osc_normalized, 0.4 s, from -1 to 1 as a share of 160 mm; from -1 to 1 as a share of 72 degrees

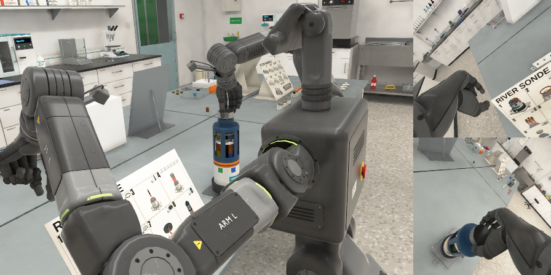R 384 -248 304, 0 0 -100, 29 -96 0, 52, tips 16 13 125, 21 80 125, 4 80 126, -12 73 122, -27 76 109. L 383 441 332, 0 0 -100, -100 0 0, 9, tips 15 -30 124, 15 -65 125, 6 -43 74, -10 -40 66, -22 -39 60. Base. Camera -161 747 626, 50 -80 -34, -85 -52 -3

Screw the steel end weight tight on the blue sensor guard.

[-0.004, 0.001, 0.003, 0.000, 0.002, 0.627, -0.35, -0.002, -0.057, 0.001, 0.000, 0.030, 0.000, 0.000, 0.029, 0.000, 0.000, 0.075, 0.000, 0.006, 0.056, 0.000, -0.005, -0.002, 0.003, 0.000, 0.000, 0.000, 0.80, 0.000, 0.000, 0.000, 0.000, 0.000, 0.000, 0.000, 0.000, 0.000, 0.000, 0.000, 0.000, 0.000, 0.000, 0.000, 0.000, 0.000, 0.000]
